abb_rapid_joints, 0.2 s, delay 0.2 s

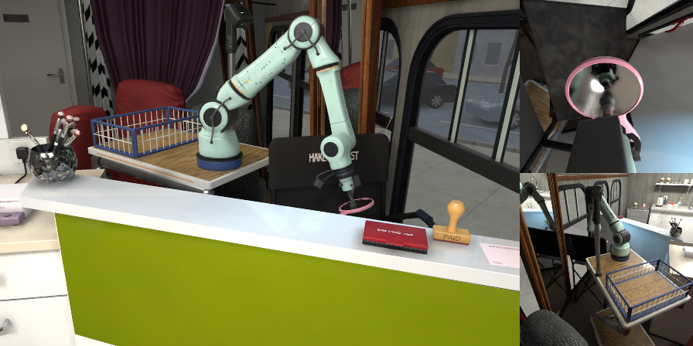R joints -20 42 -5 120 16 -4 -61, 776 -1 921, 38 3 -93, 82 -48 32, 0. Camera 1208 -1145 1439, -54 77 -33, 81 58 2
MoveAbsJ [-19.6,41.8,-5.1,120.2,15.7,-3.8,-61.3], vmax, fine, tool0;
g_MoveTo 0.0;

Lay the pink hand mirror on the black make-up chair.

MoveAbsJ [-21.7,55.4,-4.3,109.6,13.4,1.7,-58.9], vmax, fine, tool0;
